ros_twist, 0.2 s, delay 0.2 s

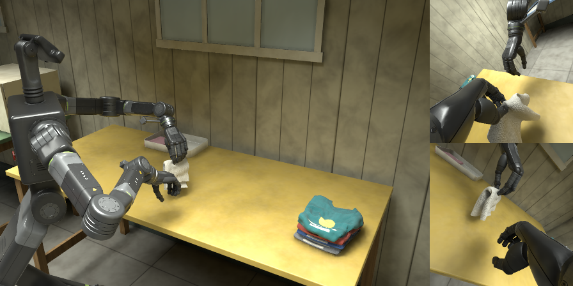R 381 -193 117, 16 8 -98, 89 42 18, 30, tips 15 24 125, 21 69 126, 4 69 125, -12 70 121, -27 72 109. L 476 -43 181, 0 -17 -99, -1 99 -17, 1, tips 18 -41 123, 21 -58 126, 4 -56 124, -12 -51 121, -28 -52 109. Base. Camera -31 -1491 905, 40 83 -39, 90 -44 -2

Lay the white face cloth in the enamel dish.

right_twist: {linear: {x: 0.000, y: 0.002, z: 0.001}, angular: {x: 0.00, y: 0.00, z: 0.00}}
right_gripper: {position: 0.030}
right_thumb: {thumb_x: 0.000, thumb_y: 0.000, thumb_z: 0.000}
right_index: {index_x: 0.000, index_y: 0.000, index_z: 0.000}
right_middle: {middle_x: 0.000, middle_y: 0.000, middle_z: 0.000}
right_ring: {ring_x: 0.000, ring_y: 0.000, ring_z: 0.000}
right_little: {little_x: 0.000, little_y: 0.000, little_z: 0.000}
left_twist: {linear: {x: 0.021, y: 0.078, z: 0.014}, angular: {x: -0.04, y: -0.01, z: 0.32}}
left_gripper: {position: 0.000}
left_thumb: {thumb_x: 0.000, thumb_y: 0.000, thumb_z: 0.000}
left_index: {index_x: 0.000, index_y: 0.000, index_z: 0.000}
left_middle: {middle_x: 0.000, middle_y: 0.000, middle_z: 0.000}
left_ring: {ring_x: 0.000, ring_y: 0.000, ring_z: 0.000}
left_little: {little_x: 0.000, little_y: 0.000, little_z: 0.000}
cmd_vel: {linear: {x: 0.000, y: 0.000}, angular: {z: 0.00}}
